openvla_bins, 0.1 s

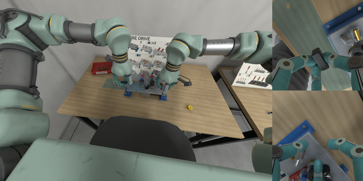R 156 -9 511, 1 60 80, -97 20 -14, 41, tips 0 -28 146, 25 13 146, -24 15 147. L -62 -36 483, 0 61 80, 14 -79 60, 9, tips 0 19 146, 7 -6 143, -6 -6 143. Base. Camera 542, 0 -60 -80

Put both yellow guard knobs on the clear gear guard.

142 136 130 128 105 98 76 128 128 128 128 128 128 128 128 128 144 123 132 128 128 128 19 128 128 128 128 128 128 128 128 128 128 128 128
